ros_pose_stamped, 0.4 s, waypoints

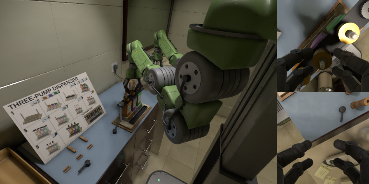R 442 -449 227, 1 1 -100, 88 -47 0, 36, tips 19 -26 147, 18 26 146, -18 27 146, -18 -26 147. L 449 -122 203, 0 0 -100, -76 -65 0, 33, tips 19 25 147, 18 -25 147, -18 -25 147, -18 25 147. Base. Camera 94 529 650, 37 -77 -52, -88 -48 8
right_pose: {position: {x: 0.4416, y: -0.4486, z: 0.2275}, orientation: {x: -0.856, y: -0.517, z: -0.007, w: 0.002}}
right_gripper: {position: 0.0364}
right_thumb: {thumb_x: 0.0185, thumb_y: -0.0262, thumb_z: 0.1466}
right_index: {index_x: 0.0184, index_y: 0.0262, index_z: 0.1462}
right_middle: {middle_x: -0.0184, middle_y: 0.0265, middle_z: 0.1463}
right_ring: {ring_x: -0.0184, ring_y: -0.0265, ring_z: 0.1465}
left_pose: {position: {x: 0.4485, y: -0.1218, z: 0.2028}, orientation: {x: 0.909, y: -0.418, z: -0.001, w: 0.000}}
left_gripper: {position: 0.0333}
left_thumb: {thumb_x: 0.0188, thumb_y: 0.0246, thumb_z: 0.1469}
left_index: {index_x: 0.0184, index_y: -0.0247, index_z: 0.1466}
left_middle: {middle_x: -0.0184, middle_y: -0.0245, middle_z: 0.1467}
left_ring: {ring_x: -0.0184, ring_y: 0.0248, ring_z: 0.1466}
base: {forward: 0.0000, left: 0.0000, turn_left: 0.000}

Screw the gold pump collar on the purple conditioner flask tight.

right_pose: {position: {x: 0.4416, y: -0.4484, z: 0.2275}, orientation: {x: -0.856, y: -0.517, z: -0.006, w: 0.002}}
right_gripper: {position: 0.0366}
right_thumb: {thumb_x: 0.0185, thumb_y: -0.0262, thumb_z: 0.1467}
right_index: {index_x: 0.0184, index_y: 0.0261, index_z: 0.1462}
right_middle: {middle_x: -0.0184, middle_y: 0.0267, middle_z: 0.1461}
right_ring: {ring_x: -0.0184, ring_y: -0.0262, ring_z: 0.1464}
left_pose: {position: {x: 0.4482, y: -0.1215, z: 0.1960}, orientation: {x: 0.908, y: -0.419, z: 0.001, w: 0.000}}
left_gripper: {position: 0.0334}
left_thumb: {thumb_x: 0.0188, thumb_y: 0.0248, thumb_z: 0.1469}
left_index: {index_x: 0.0184, index_y: -0.0250, index_z: 0.1467}
left_middle: {middle_x: -0.0184, middle_y: -0.0248, middle_z: 0.1468}
left_ring: {ring_x: -0.0184, ring_y: 0.0251, ring_z: 0.1467}
base: {forward: 0.0001, left: 0.0001, turn_left: 0.000}
